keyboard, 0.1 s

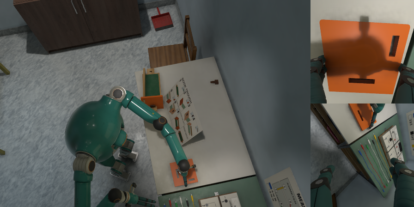R -159 1599 136, 55 83 -4, 79 -54 -29, 126, tips 0 -75 145, 12 74 147, -12 74 147. L 85 1809 331, 1 100 1, 20 1 -98, 126, tips 0 88 137, 12 -86 139, -12 -86 139. Base. Camera 1827, -5 90 43, 100 6 0

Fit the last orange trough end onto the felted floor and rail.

R> d2 w3 q1 x13 thumb 0 7 0 index 0 -8 0 middle 0 -8 0 L> a3 r19 w4 k1 q1 j1
